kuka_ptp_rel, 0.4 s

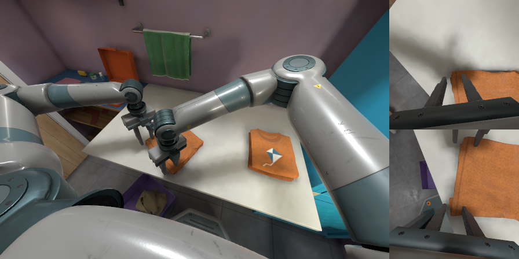R joints 96 -13 -105 111 -89 66 61, 314 197 40, -8 8 -99, 87 -48 -11, 49. L joints 77 71 -86 130 86 -91 -59, 411 369 41, -12 2 -99, 87 -48 -11, 46. Torso joints 629. Base. Head 18 50. Camera 128 27 569, 61 20 -77, 31 -95 0

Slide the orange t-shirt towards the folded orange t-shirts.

R: PTP_REL {A1 -0.33, A2 -0.08, A3 -0.79, A4 -0.36, A5 0.00, A6 -0.82, A7 -0.34}
L: PTP_REL {A1 -0.79, A2 -0.09, A3 -0.37, A4 -0.19, A5 -0.78, A6 0.56, A7 -0.03}
